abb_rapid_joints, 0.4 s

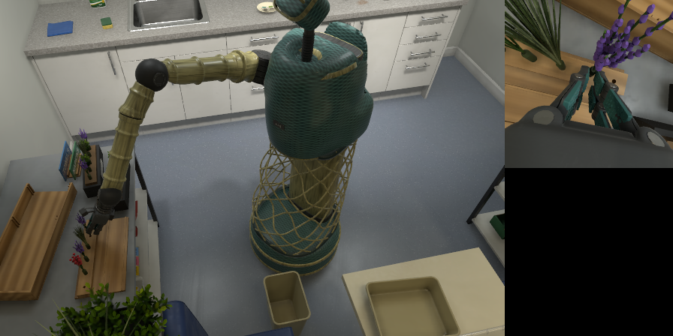R joints 114 9 7 78 104 25 -83, 970 -330 80, 43 -30 -85, -59 -81 -1, 11. Torso joints 679. Base. Camera 1156 790 1463, -47 -47 -74, -69 72 -2
MoveAbsJ [113.6,8.8,7.3,77.8,103.6,25.0,-82.6], vmax, fine, tool0;
g_MoveTo 11.4;
Set_torso [679.1];
Set_base [0.0,0.0,0.0];

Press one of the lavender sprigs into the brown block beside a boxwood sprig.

MoveAbsJ [121.8,5.7,1.7,90.6,98.0,20.1,-72.1], vmax, fine, tool0;
g_MoveTo 9.9;
